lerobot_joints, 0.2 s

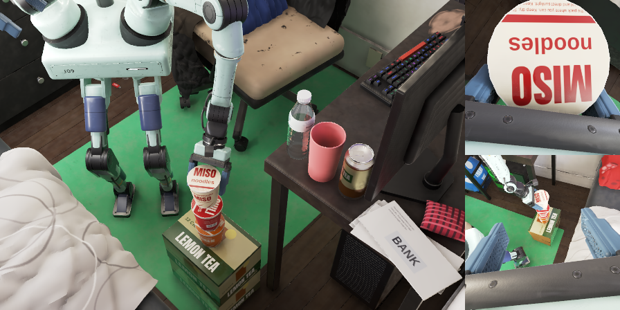R joints -24 -19 -6 116 24 54 106, 263 -62 1139, 27 73 -63, 95 -30 6, 94. L joints 32 49 -2 114 135 28 -14, 356 298 611, 54 -21 -82, -36 -93 0, 87. Torso joints 278. Camera 1215 395 1817, -63 -1 -78, 1 100 -3
{"right_j1.pos": -23.7, "right_j2.pos": -19.4, "right_j3.pos": -5.9, "right_j4.pos": 115.9, "right_j5.pos": 23.7, "right_j6.pos": 54.3, "right_j7.pos": 106.4, "right_grip.pos": 100, "left_j1.pos": 31.8, "left_j2.pos": 49.0, "left_j3.pos": -2.0, "left_j4.pos": 114.0, "left_j5.pos": 134.8, "left_j6.pos": 28.0, "left_j7.pos": -13.8, "left_grip.pos": 93, "t1.pos": 278.4}

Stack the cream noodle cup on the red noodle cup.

{"right_j1.pos": -23.7, "right_j2.pos": -19.4, "right_j3.pos": -5.9, "right_j4.pos": 115.9, "right_j5.pos": 23.7, "right_j6.pos": 54.4, "right_j7.pos": 106.4, "right_grip.pos": 100, "left_j1.pos": 32.2, "left_j2.pos": 52.9, "left_j3.pos": -2.4, "left_j4.pos": 111.3, "left_j5.pos": 135.9, "left_j6.pos": 29.3, "left_j7.pos": -15.3, "left_grip.pos": 91, "t1.pos": 278.1}
